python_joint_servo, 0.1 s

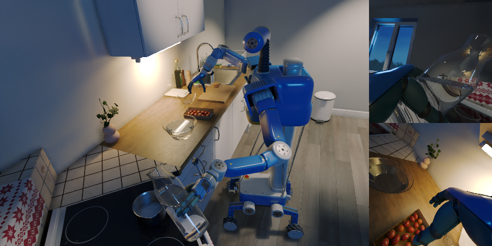R joints 94 65 -67 129 -106 82 -102, 483 -62 213, 0 0 -100, 99 17 0, 86, tips 15 -3 125, 21 97 126, 4 97 125. L joints -19 60 37 82 -17 -36 121, 401 884 171, 75 54 -39, 30 -79 -53, 96, tips 12 11 123, 20 -109 123, 3 -100 126. Torso joints 621. Base. Camera 195 1391 825, 24 -83 -50, -97 -21 -11
right.servo_j([1.641, 1.133, -1.168, 2.257, -1.841, 1.430, -1.778])
right.gripper.move(0.086)
right.move_thumb(0.015, -0.003, 0.125)
right.move_index(0.021, 0.097, 0.126)
right.move_middle(0.004, 0.097, 0.125)
left.servo_j([-0.325, 1.040, 0.650, 1.431, -0.297, -0.624, 2.120])
left.gripper.move(0.096)
left.move_thumb(0.012, 0.011, 0.123)
left.move_index(0.020, -0.109, 0.123)
left.move_middle(0.003, -0.100, 0.126)
torso.move(0.621)
base.move(0.000, 0.000, 0.000)

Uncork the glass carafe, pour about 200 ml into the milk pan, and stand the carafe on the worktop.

right.servo_j([1.634, 1.147, -1.167, 2.268, -1.844, 1.423, -1.777])
right.gripper.move(0.085)
right.move_index(0.021, 0.096, 0.126)
right.move_middle(0.004, 0.098, 0.125)
left.servo_j([-0.345, 1.052, 0.613, 1.417, -0.336, -0.620, 2.070])
left.gripper.move(0.084)
left.move_thumb(0.015, -0.018, 0.126)
left.move_index(0.020, -0.077, 0.129)
left.move_middle(0.004, -0.087, 0.126)
torso.move(0.623)
